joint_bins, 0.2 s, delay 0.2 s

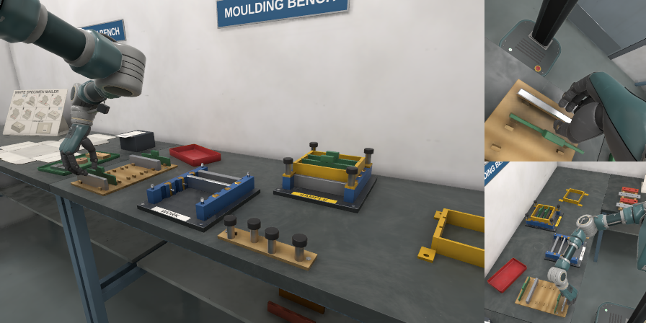R joints 66 -4 -96 72 88 -83 -104, 407 166 67, 29 0 -96, -96 1 -29, 21, tips 15 29 124, 21 65 125, 4 65 125, -12 65 122, -28 68 109. Torso joints 792. Base. Camera -46 -713 347, 79 53 -30, 54 -84 -3

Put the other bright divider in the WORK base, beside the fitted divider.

118 127 135 122 116 125 123 55 128 128 128 128 128 128 128 128 128 128 128 128 128 128 128 128 128 128 128
